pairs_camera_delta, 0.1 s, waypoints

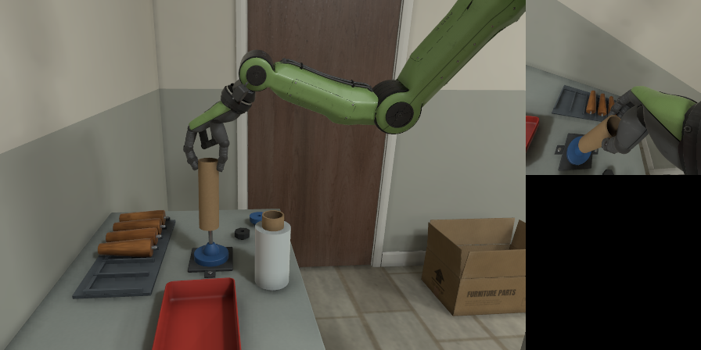R -118 -24 776, -1 95 30, -95 -11 29, 38, tips 15 19 125, 24 71 125, 6 72 126, -10 41 57. Camera 1251, 1 -95 -30

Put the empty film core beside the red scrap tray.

position x=+1 y=-78 z=-25 rotation rx=+0.0 ry=-1.9 rz=-0.8 grip=-14 thumb thumb_x=+0 thumb_y=+9 thumb_z=-1 index index_x=-1 index_y=-4 index_z=-1 middle middle_x=+0 middle_y=-4 middle_z=-1 ring ring_x=+0 ring_y=+0 ring_z=+0
